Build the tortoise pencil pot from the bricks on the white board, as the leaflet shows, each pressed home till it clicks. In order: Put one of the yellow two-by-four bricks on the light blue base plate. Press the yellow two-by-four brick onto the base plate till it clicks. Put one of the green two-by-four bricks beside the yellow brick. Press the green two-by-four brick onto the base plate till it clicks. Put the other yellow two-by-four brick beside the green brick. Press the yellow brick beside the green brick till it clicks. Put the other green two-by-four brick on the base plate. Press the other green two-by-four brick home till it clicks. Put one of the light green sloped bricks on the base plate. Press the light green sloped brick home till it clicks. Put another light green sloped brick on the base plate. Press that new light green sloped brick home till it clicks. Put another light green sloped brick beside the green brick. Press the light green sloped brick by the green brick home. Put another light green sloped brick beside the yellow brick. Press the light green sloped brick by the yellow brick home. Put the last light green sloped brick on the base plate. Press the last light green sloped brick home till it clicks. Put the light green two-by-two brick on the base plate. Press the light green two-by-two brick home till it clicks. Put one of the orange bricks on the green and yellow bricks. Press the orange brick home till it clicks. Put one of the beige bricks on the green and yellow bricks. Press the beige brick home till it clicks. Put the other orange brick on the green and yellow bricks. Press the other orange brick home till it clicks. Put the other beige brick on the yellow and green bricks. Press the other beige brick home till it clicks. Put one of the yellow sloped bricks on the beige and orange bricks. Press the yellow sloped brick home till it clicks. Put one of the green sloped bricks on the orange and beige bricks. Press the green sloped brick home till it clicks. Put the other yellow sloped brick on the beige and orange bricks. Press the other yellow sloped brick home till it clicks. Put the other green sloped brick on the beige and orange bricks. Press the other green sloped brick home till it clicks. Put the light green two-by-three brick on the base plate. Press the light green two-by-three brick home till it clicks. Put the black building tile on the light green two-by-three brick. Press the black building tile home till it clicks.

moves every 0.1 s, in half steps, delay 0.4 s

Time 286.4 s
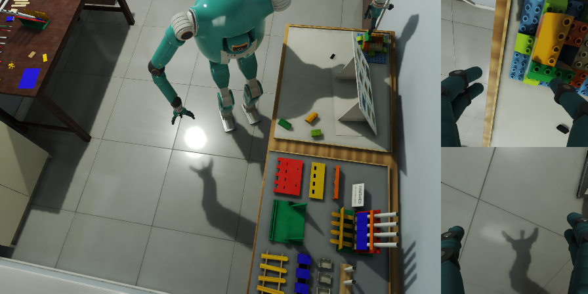C565 R388990526499600500596501530126t500425646i512574647m488574647e377859537 L667854580501600510494510401086t500555646i512452647m488452647e609774618

Lt500503501i500497501m500497501
Lt500512503i500488502m500488502
Lt500519501i500481501m500481501
Lt500518500i500482500m500482500
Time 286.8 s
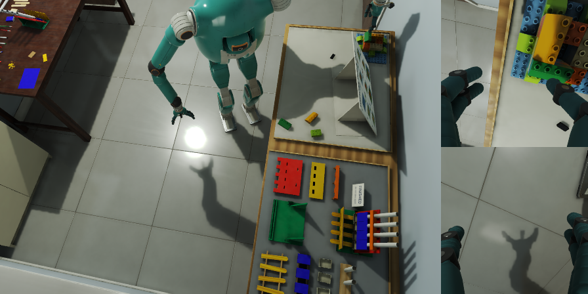C565 R388990527499600500595501530126t500425646i512574647m488574647e377859537 L667852581501599511494511401081t500550645i512452647m488452647e609774618

Lt500516497i500485498m500485498
hold
Lt500505499m500496499
Lt500501500
L498496498t500494501i500504500m500504500
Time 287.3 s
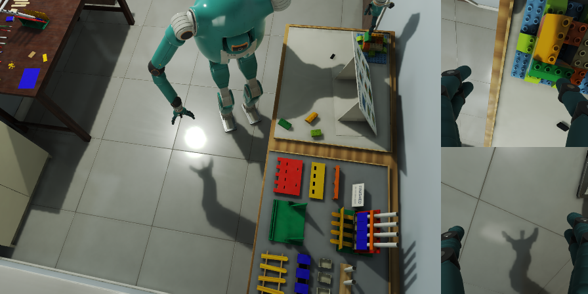C565 R388990527499600500595501530126t500425646i512574647m488574647e377859537 L667852581501599511494511401115t500567647i512434648m488434648e609774618

L491478491500508500500t500487500i500512500m500512500
L479454483498516500500i500512500
L463430471498524500500t500490499i500511499m500511499
L452412461498532500500t500493500i500511500m500511500e483496521
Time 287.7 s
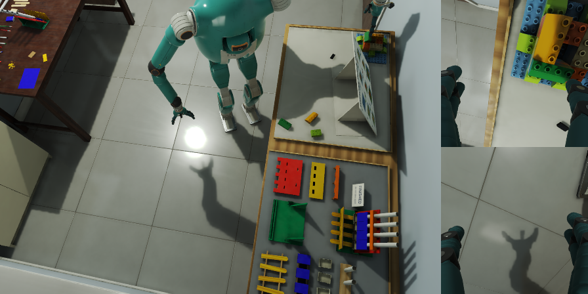C565 R388990527499600500595501530126t500425646i512574647m488574647e377859537 L667852581501599511494511401126t500576645i512426647m488426647e609774618

L442410452500540502500t500494500i500512500m500511500e486500516
L436414449498546502500t500495500i500512500m500512500e491498509
L427420444498550502500t500494500i500512498m500511499e496496503
L423426443498552502500t500493500i500512493m500512494e503498495
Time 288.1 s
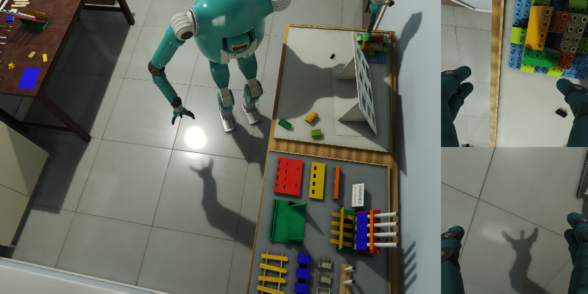C565 R388990527499600500595501530126t500425646i512574647m488574647e377859537 L663843577502600510483510402106t500563646i512439647m488439647e607772621

L418432439499556504500t500492500i500513488m500512489e510500486
L416440440499558504500t500491499i500512486m500513485e515500480
L414446436501562504500t500491495i500505492m500509489e518488471
L411452432501564504500t500491492i500503495m500503494e521482463
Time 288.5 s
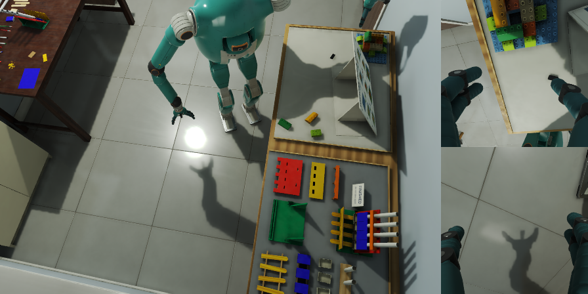C565 R388990527499600500595501530126t500425646i512574647m488574647e377859537 L649824566505600508452509412086t500556646i512453646m488452647e604772624

L409462429501564506500t500490489i500502498m500502498e529486449
L406468427499566506500t500488490i500499500e533494438
L408474425499568504500t500489498i500503499m500506499
L408480423501570504500t500503503i500501500m500501500
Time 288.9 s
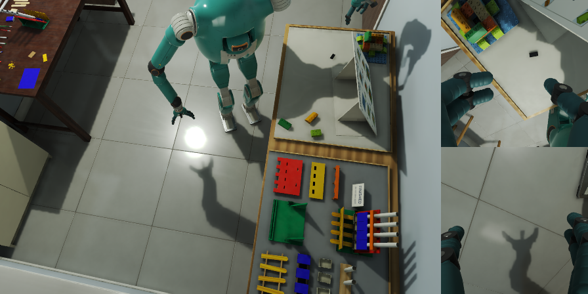C565 R388990527499600500595501530126t500425646i512574647m488574647e377859537 L631811553506600505420507441060t500545645i512468632m488469632e607771620

L409486420503572504500t500502499
L411494418503572504500t500500494
L412502414503572504500t500496494i500501500
L414508412503572504500t500493497i500507498m500506498e508484379
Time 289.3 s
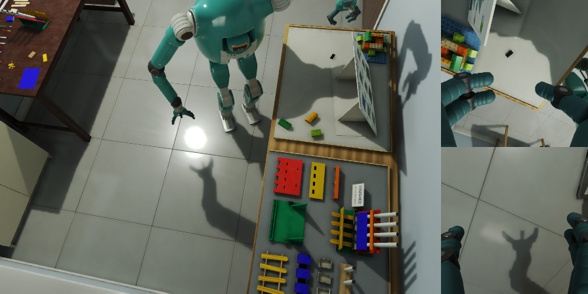C565 R388990527499600500595501530126t500425646i512574647m488574647e377859537 L611804537505600503401505486045t500532633i512469631m488471630e614768607

L418516411503572504500t500499499i500500499m500499500
L420520411502572502500i500499500
L424530410502570502500
L428538410502568502500
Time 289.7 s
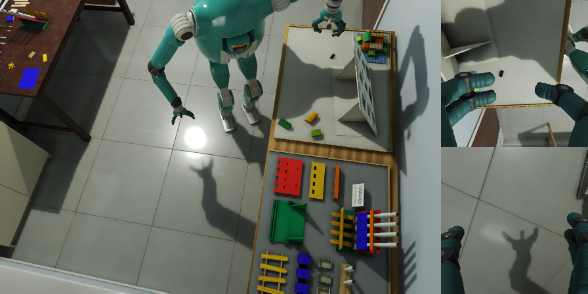C565 R388990527499600500595501530126t500425646i512574647m488574647e377859537 L592802520504600503408502539044t500532631i512470631m488471631e620766583

L432546409502568502500
L434552411502566500500e460518393
L437558414502564500500e455522404
L441566418502562500500
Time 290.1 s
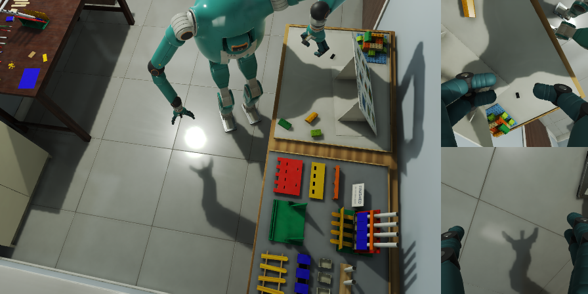C565 R387990527499600500595501530126t500425646i512574647m488574647e377859537 L574807501504600504441499581042t500530630i512471630m488471630e618764556

L446576421502560498500
L451580426502558498500
L454588434502556498500
L459596439500552498500
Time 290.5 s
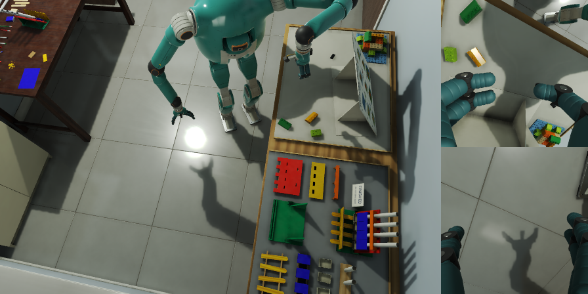C565 R387990526499600500595501530126t500425646i512574647m488574647e377859537 L560817482505600504487496599043t500531630i512471631m488470630e609768533

L464602447500548498500
L467604452500544498500e458550462
L474598463500536498500
L480588473500530498500
